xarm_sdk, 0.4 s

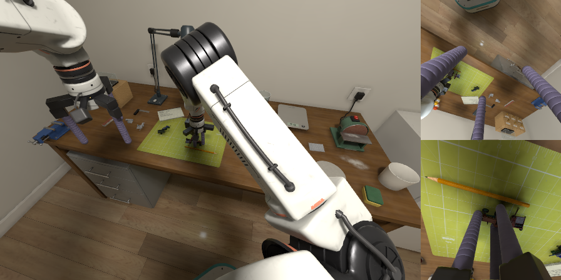R 666 -292 16, 0 0 -100, -28 96 0, 33. L 560 21 320, 0 0 -100, 0 100 0, 116. Camera 126 -42 635, 60 -36 -71, -51 -86 0
right.set_servo_cartesian([665.6, -291.7, 15.9, -179.9, -0.1, -163.8])
right.set_gripper_position(239)
left.set_servo_cartesian([560.0, 20.9, 319.6, 179.9, -0.1, -180.0])
left.set_gripper_position(850)

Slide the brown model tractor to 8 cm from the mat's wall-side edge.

right.set_servo_cartesian([666.6, -292.1, 16.7, -179.9, -0.1, -163.8])
right.set_gripper_position(188)
left.set_servo_cartesian([560.0, 21.0, 319.5, 180.0, 0.0, -180.0])
